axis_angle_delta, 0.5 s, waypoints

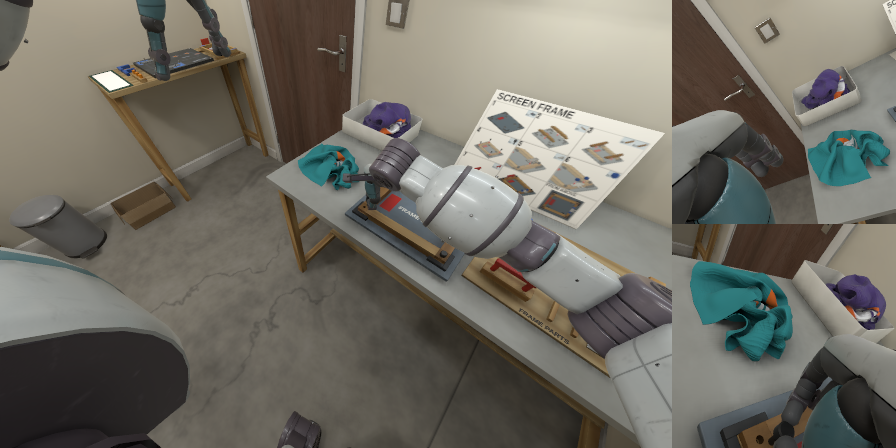R 705 177 67, 0 -1 -100, 91 43 -1, 4, tips 24 40 133, 27 73 135, 9 55 79. L 541 518 445, 0 0 -100, -100 0 0, 119, tips 21 13 152, 30 -130 154, 6 -130 154. Base. Camera 198 36 600, 55 28 -79, 46 -89 0

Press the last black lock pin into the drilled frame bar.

right position: -0.4 0.5 -0.4; rotation: 0.94 -0.34 0.03 1.0; gripper: 0.0; thumb: 0.1 0.6 -0.2; index: 0.1 -0.5 -0.2; middle: 0.0 0.0 0.0
left position: -0.1 -0.1 0.1
base: 0.0 0.0 0.0
